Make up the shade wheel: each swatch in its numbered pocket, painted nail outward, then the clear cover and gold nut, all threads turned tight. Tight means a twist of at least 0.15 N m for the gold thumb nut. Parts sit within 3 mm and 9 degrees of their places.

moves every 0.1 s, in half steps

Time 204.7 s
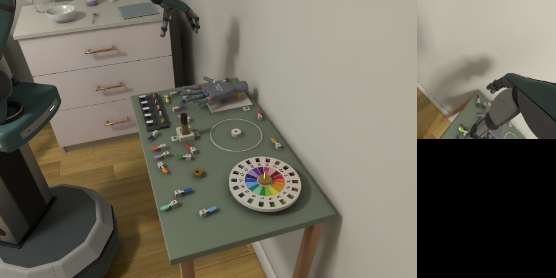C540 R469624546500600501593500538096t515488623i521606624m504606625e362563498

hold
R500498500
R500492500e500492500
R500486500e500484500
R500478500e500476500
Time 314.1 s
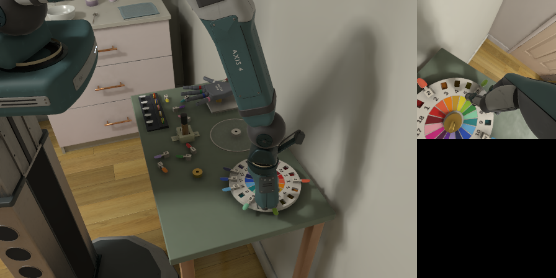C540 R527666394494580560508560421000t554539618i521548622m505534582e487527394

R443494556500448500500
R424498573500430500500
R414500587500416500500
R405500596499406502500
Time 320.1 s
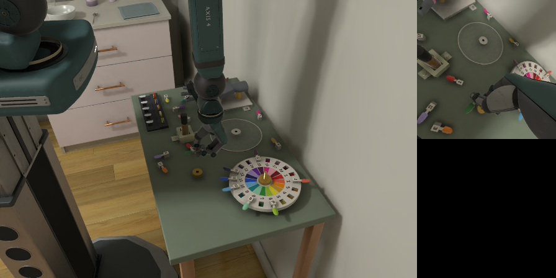C540 R490665427443580481576560525000t547548617i521548621m505534582e485518424

R596490422500442500500
R595496419500438500500
R594498417500436500500
R592500420500434500500
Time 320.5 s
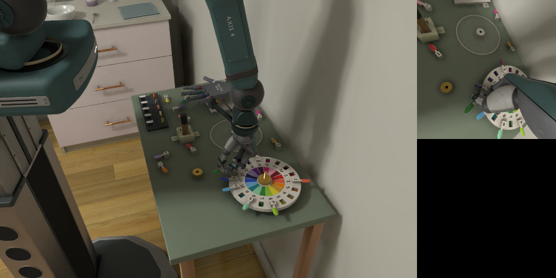C540 R508663411453580461561561551000t547548617i521548621m505534582e487522412

R585502426501438498500
R575504435501444498500
R561506446500454500500
R547510457500464500500
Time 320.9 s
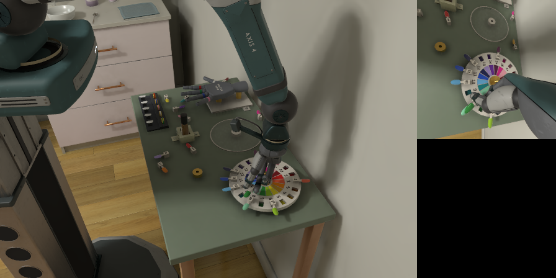C540 R527664394476580445531560573000t547548617i521548621m505534582e489529404

R529514474501478498500
R515518487501488498500
R504514495
hold
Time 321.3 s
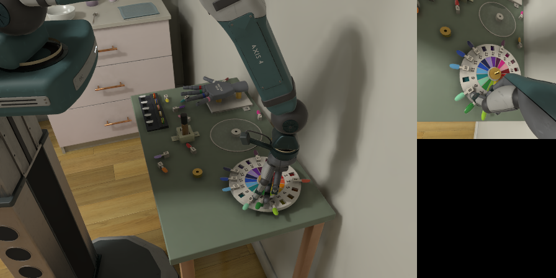C540 R532667390482580442523560577000t547548617i521548621m505534582e490534402

R500502500500500500500
hold
hold
hold
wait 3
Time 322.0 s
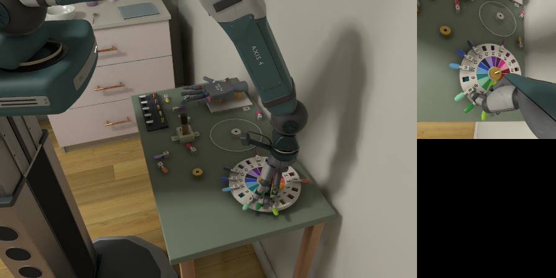C540 R532667390482580442523560577000t547548617i521548621m505534582e490534402

R498502504500476500500
R498506505500456500500
R498508504500466500500
R499508502500486500500
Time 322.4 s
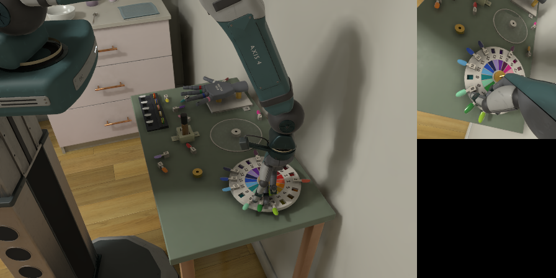C540 R532668391495580440507560580000t547548617i521548621m505534582e491534403

R503506499
hold
R500502500
R496502500
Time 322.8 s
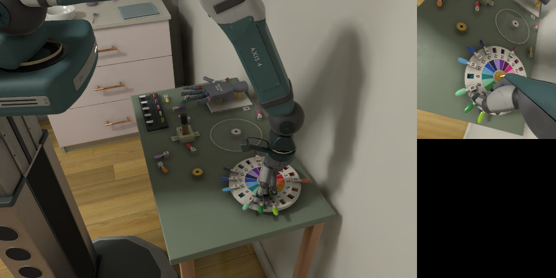C540 R532669391495580440505560580000t547548617i521548621m505534582e491535403

R498504499
hold
R502502501
hold
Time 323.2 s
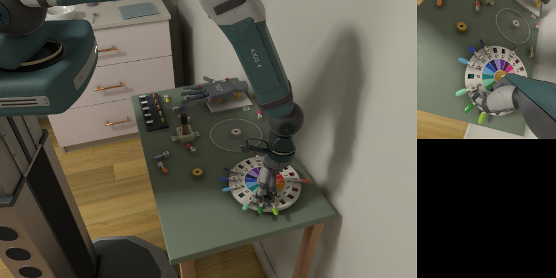C540 R532670391495580440505560580000t547548617i521547621m505534582e491535403

R500500500
hold
hold
hold
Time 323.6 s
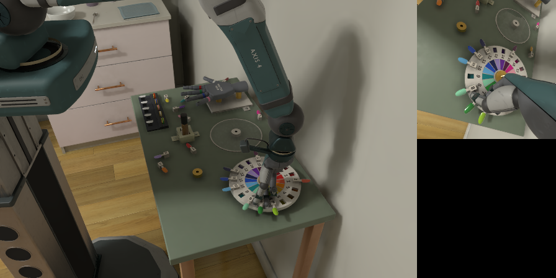C540 R532670391495580440505560580000t547548617i521547621m505534582e491535403

Rt502496501
hold
Rt502496501
Rt502496501
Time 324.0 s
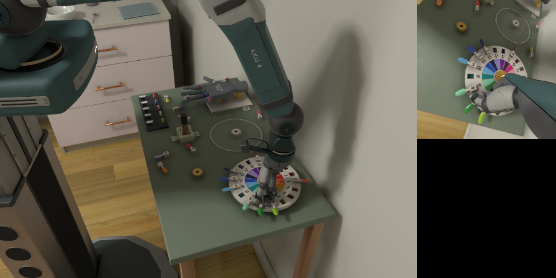C540 R532670391495580440505560580000t549544618i521547621m505534582e491535403

Rt501496501
hold
Rt501498501
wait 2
Rt500499501
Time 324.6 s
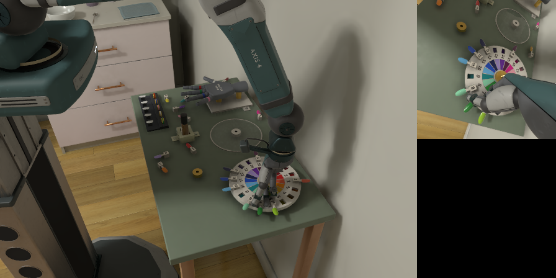C540 R532670391495580440505560580000t551540620i521547621m505534582e491535403

hold
Rt499499500
Rt499499500
Rt499500500
hold
R500496500t496500501
R500486500
R493480501500506500500
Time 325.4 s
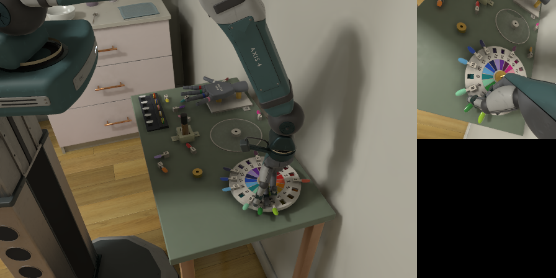C540 R532669391495580440505560580000t547539621i521547621m505534582e491534403

R482480505500514500500
R466486513500528500500
R449492521500546500500
R437496529500562500500
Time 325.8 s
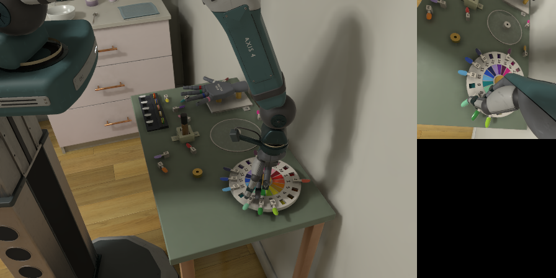C540 R525666394483580442522560577000t546539621i521547621m505534582e489529404

R427498536500574500500
R424498543500584500500
R423500547500588500500
R424500547500590500500
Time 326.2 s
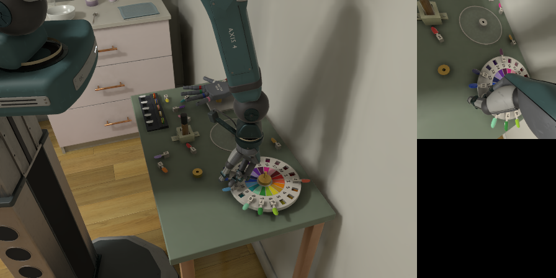C540 R508665403454580461561560552000t546539621i521547621m505534582e487523407

R431500548500590500500
R434500550500590500500
R438500551499588502500
R443500554499586502500
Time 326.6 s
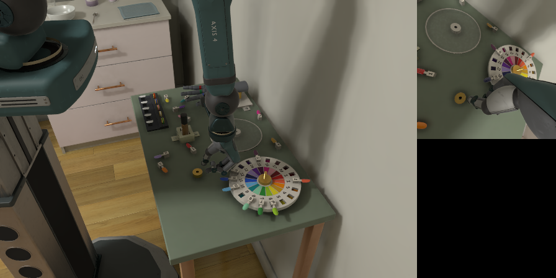C540 R493665415440580497580560504000t546539621i521547621m505534582e486519412

R447502555500584500500
R453502558500582500500
R456502559500578500500
R463504560500572500500
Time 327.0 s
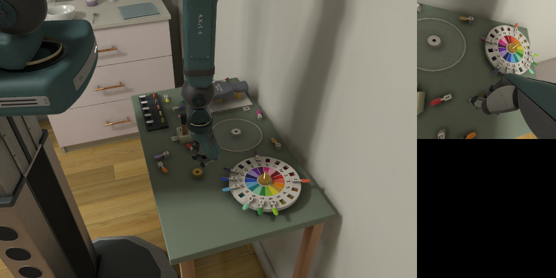C540 R484666427446580528571560463000t546539621i521547621m505534582e485518421

R470506557500566500500
R479508552500556500500
R487512545500544500500
R494518533500532500500
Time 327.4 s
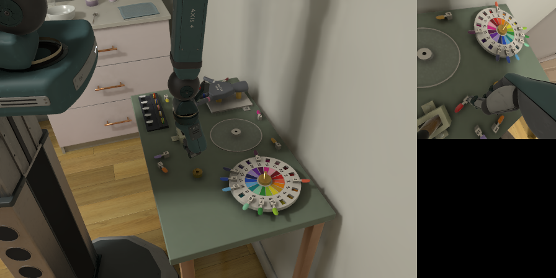C540 R479668441465580549546560435000t546539621i521547621m505534582e484520432

R498522519500518500500
R500520509500508500500
R501514503
hold
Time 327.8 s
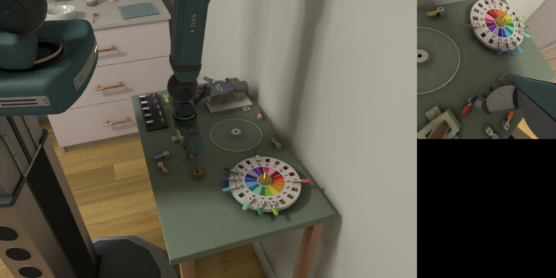C540 R479671443470580552540560431000t546539621i521547621m505534582e484524436

hold
hold
Rt506506496
Rt507506496
hold
